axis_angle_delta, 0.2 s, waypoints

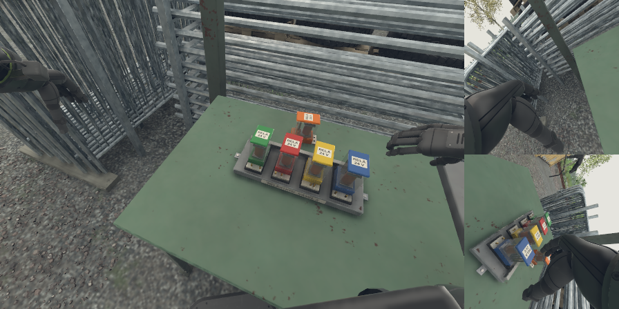R 349 -437 221, 41 -23 -88, 50 87 0, 72, tips 12 -3 104, 17 82 105, 3 82 105, -10 82 102, -23 82 89. L 495 278 298, 0 0 -100, -100 0 0, 81, tips 13 10 103, 18 -89 104, 3 -90 105, -11 -90 102, -24 -88 86. Base. Camera 127 -10 555, 64 -8 -77, -12 -99 0

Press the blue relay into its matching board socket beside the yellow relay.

right position: -0.7 -0.8 0.4; rotation: -0.25 0.96 -0.14 0.3; gripper: 7.2; thumb: 0.0 0.0 0.0; index: 0.0 0.0 0.0; middle: 0.0 0.0 0.0; ring: 0.0 0.0 0.0; little: 0.0 0.0 0.0
left position: 0.1 0.0 0.0
base: 0.0 0.0 0.0
